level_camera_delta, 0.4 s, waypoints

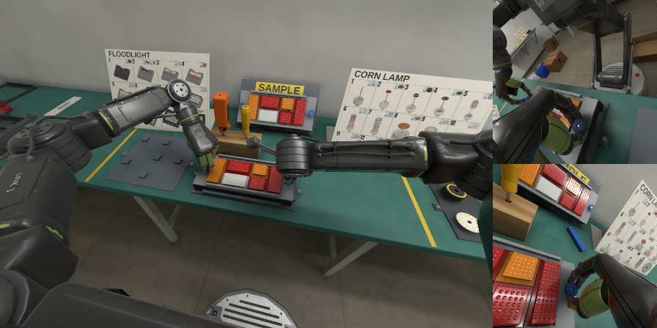R 134 457 348, 0 100 1, 54 -1 84, 16, tips 13 31 124, 24 62 125, 6 62 124, -10 43 56, -22 42 51. L -139 456 404, 1 100 -1, -63 1 78, 17, tips 14 -30 124, 24 -63 125, 7 -61 125, -11 -42 56, -22 -42 51. Base. Head 12 48. Camera 512, 0 75 67, 100 0 0

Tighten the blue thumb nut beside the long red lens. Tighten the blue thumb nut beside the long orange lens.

R501499499500507499485t505522492i498488496m499492497r500500500l501500500 L499499499500507501485t505479493i497512496m499509496r500500500l500500500 B500500500
